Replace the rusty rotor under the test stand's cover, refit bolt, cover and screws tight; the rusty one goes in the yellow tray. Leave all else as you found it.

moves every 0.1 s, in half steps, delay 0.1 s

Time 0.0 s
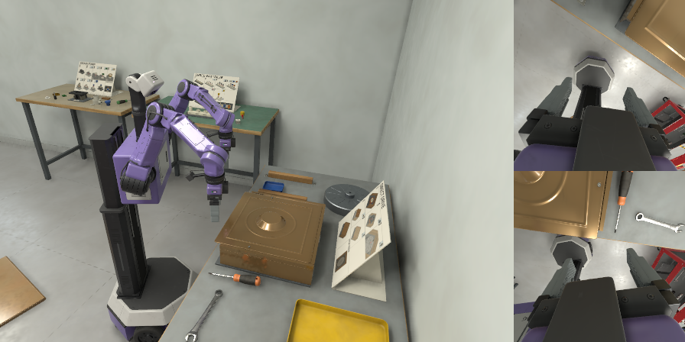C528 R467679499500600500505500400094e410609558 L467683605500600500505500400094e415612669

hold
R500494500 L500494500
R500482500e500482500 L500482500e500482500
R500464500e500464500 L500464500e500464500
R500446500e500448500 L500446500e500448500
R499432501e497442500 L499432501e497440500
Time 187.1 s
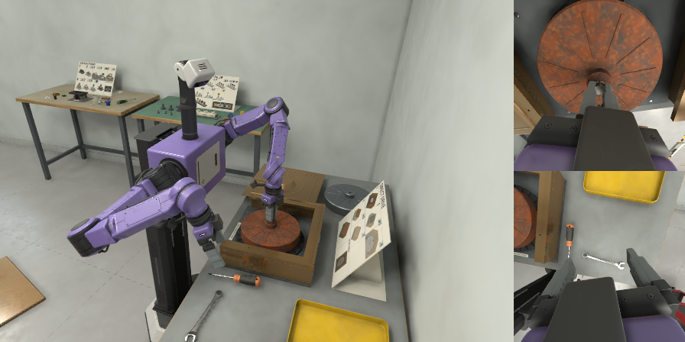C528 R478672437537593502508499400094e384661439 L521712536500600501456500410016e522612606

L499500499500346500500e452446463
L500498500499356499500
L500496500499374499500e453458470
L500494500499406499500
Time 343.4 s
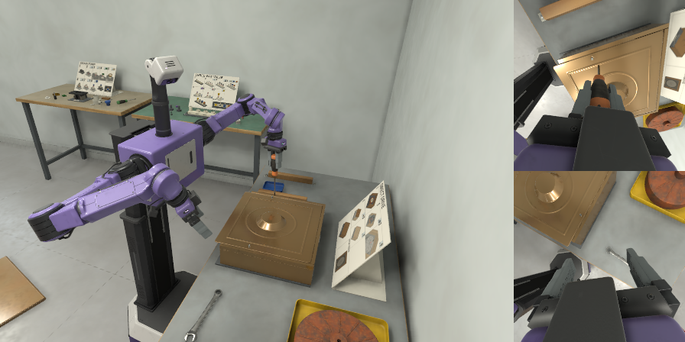C528 R460667460546587518534501406094e359649440 L525673581505600494575492435030e492626663

R400528385495552521500 L503504519511478509500
R415524404496542517500
R435518429497532514500
R457512453498522510500
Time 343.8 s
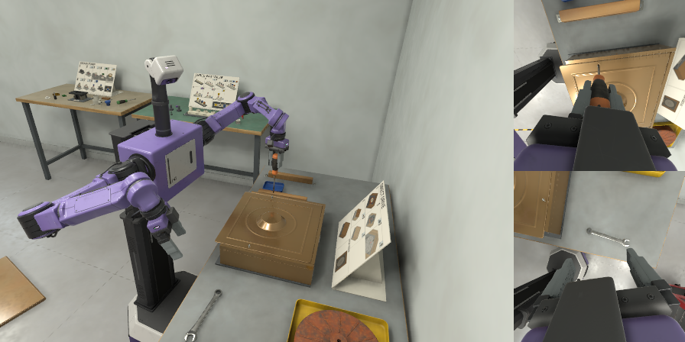C528 R446671443541591504508501400094e347652446 L526674585500600500583500445030e492624661

hold
hold
hold
R499500499
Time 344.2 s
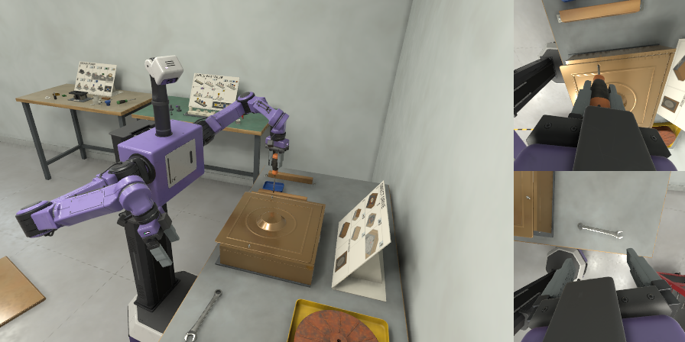C528 R442672438538593501501500400094e344653448 L526674585500600500584500445030e492624661

hold
hold
L491506490500482497500
L485512484502464496500e492468488
L485514484502464496500e491464487
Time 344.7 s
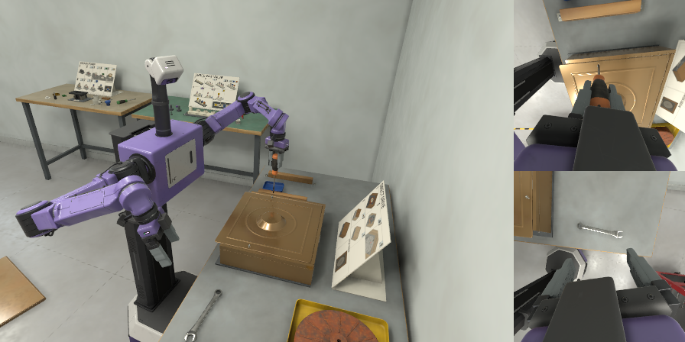C528 R442672438538593501501500400094e344653448 L525675584501600501587499451030e492623661

L491512490e491468490
L494510497e493482495
L497512500e494486497
L499514501e494490497
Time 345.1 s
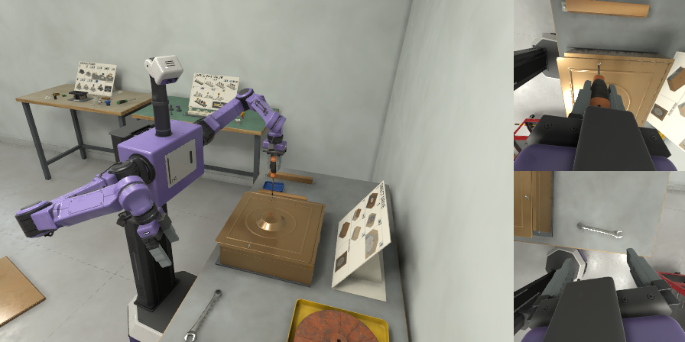C528 R442672438538593501501500400094e344653448 L524676582502600501592499460030e491619659

L500514500500506500500e494488497
L500510500500528500500e497496500
L500506500500560500500
L500508500500598500500
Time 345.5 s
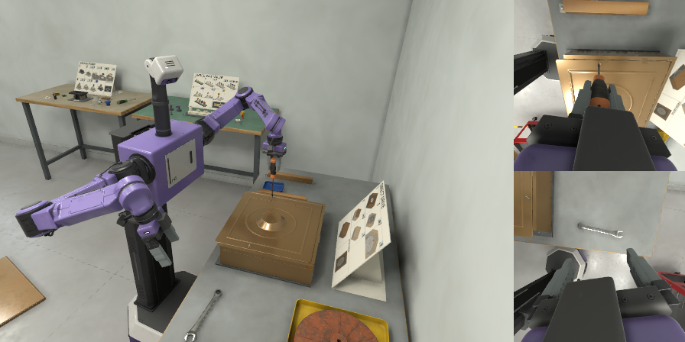C528 R441672438538593501501500400094e344653448 L524678582503600501586498450030e490617659

L501508499500626503500
L501508499500646503500e514540512
L501508499501654501500e515546513
L500508500500658500500e514546512
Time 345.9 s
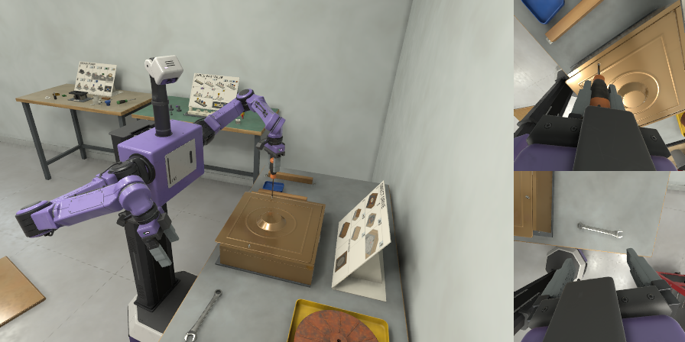C528 R442672438538593501501500400094e344653448 L524678582503600500542499409030e491620660

L500508500499658501500e511542512
L500508500499658501500e509538510
L500508500499658501500e510536507
L500508500499660501500e510534505
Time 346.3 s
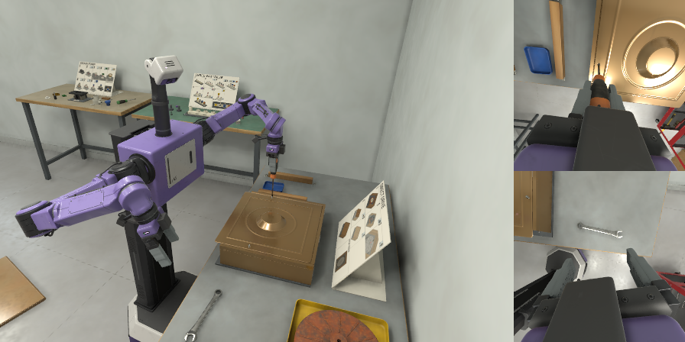C528 R441672438538593501501500400094e344653448 L524678582502600498459499409030e493626661

L500508500500660500500e510532502
L500508500500660500500e511530498
L500508500500660500500e510528499
L500508500499660501500e508526500
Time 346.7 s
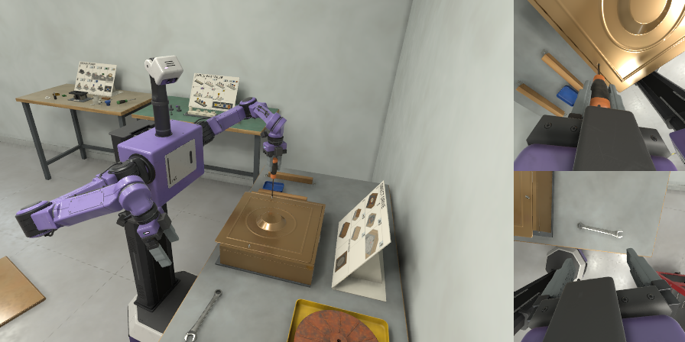C528 R441672438538593501501500400094e344653448 L524678582500600498404500472030e494630661

L499508501499658501500e509524498
L499508501499658501500e509526498
L499508501500660500500e510528496
L500508500501660501500e510526496
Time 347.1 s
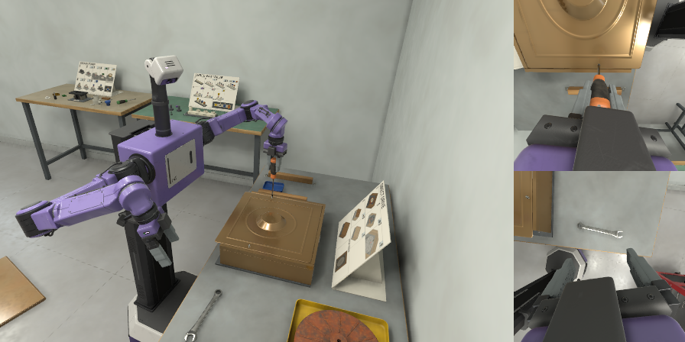C528 R441672438538593501501500400094e344653448 L523678582499600499416499554030e496634661

L501508501501660501500e510528496
L501508501500660503500
L501508501500660503500
L500508503499658501500
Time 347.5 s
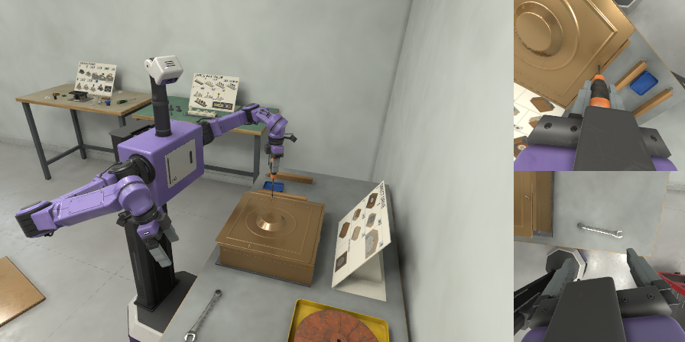C528 R441672438538593501501500400094e344653448 L524678582498600501486498599030e498637660

L500508503500658500500e506526497
L501508501500658500500e507532496
L501508501501660501500e507532496
L501508501501660501500e506532497
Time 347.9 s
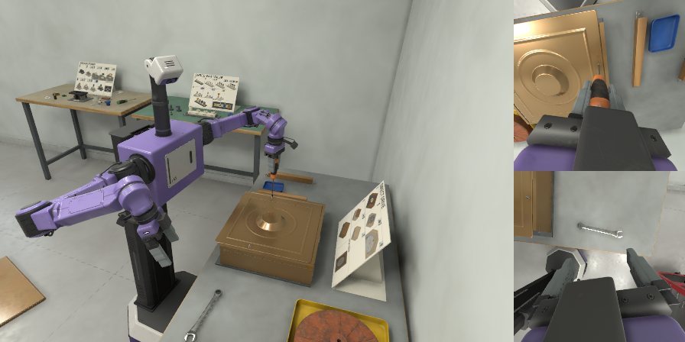C528 R441672438538593501501500400094e344653448 L524678582500600502566498575030e498641659

L501508501501660501500e504532499
L501508501501660501500e504536499
L501508501501656501500e504540499
L501508501501638501500e504538499
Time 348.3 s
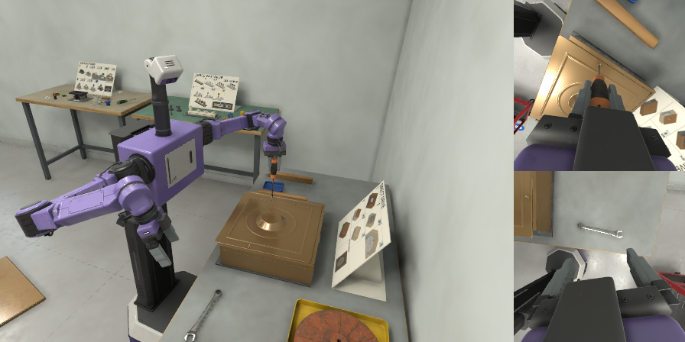C528 R441672438538593501501500400094e344653448 L524678582502600502599498489030e500647659

L501508501500616503500e503548492
L501508501500578503500e505542490
L501508501499544501500e503532492
L500508500499520501500e500520500
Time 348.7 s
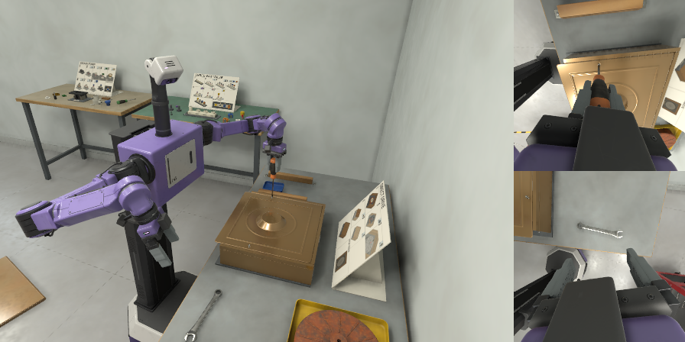C528 R442672438538593501501500400094e344653448 L524678582503600501583498444030e500651658

Le500512497
hold
hold
hold
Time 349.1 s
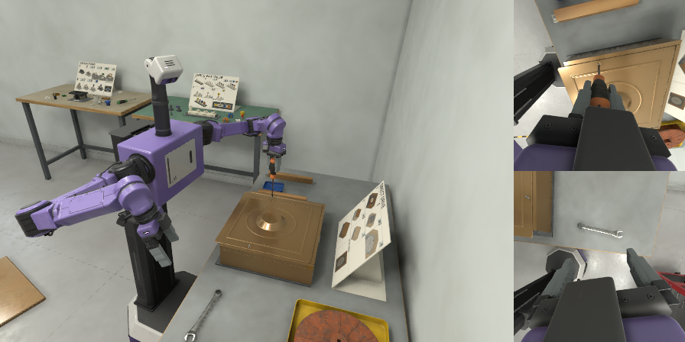C528 R441672438538593501501500400094e344653448 L524678582503600501579498439030e501653657

hold
Re504512496 L501498501
L501490501499496501500
L500486500499472501500
L500486500499442501500
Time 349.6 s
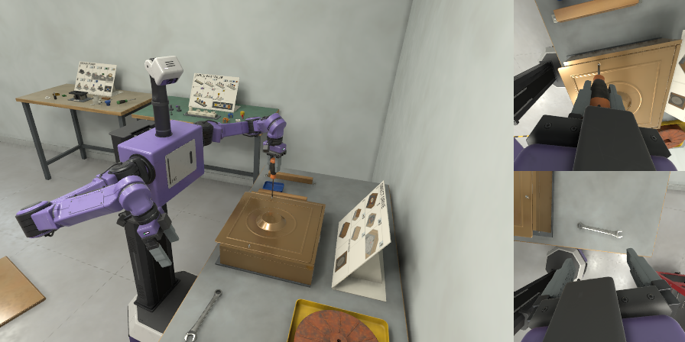C528 R442672438538593501501500400094e344654448 L524678582502600501580499439030e501654657

L499490501500406500500
L499496501500378500500
L499498501500362500500e494468508
L501500501500354500500
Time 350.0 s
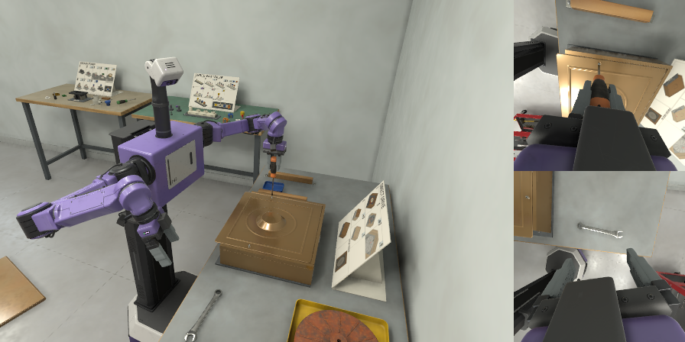C528 R442672438538593500501500400094e344654448 L524676582502600501597499477030e500649657

L500498500500350500500
L500498500500348500500
L497498500499348501500e493472507
L499498501499348501500
